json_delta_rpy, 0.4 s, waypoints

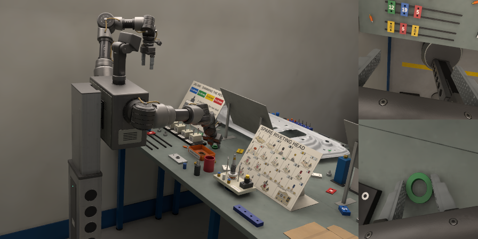R 730 104 17, 53 36 -77, 56 -83 0, 39. L 389 420 462, 0 0 -100, 0 -100 0, 110. Base. Camera -649 -1840 961, 47 82 -32, 88 -47 7

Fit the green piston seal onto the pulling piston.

{"right": {"position": {"x": 0.0, "y": 0.0, "z": 20.0}, "rotation": {"roll": 0.1, "pitch": 0.0, "yaw": -0.1}, "grip": 0.33}, "left": {"position": {"x": 0.1, "y": -0.3, "z": -0.2}}}
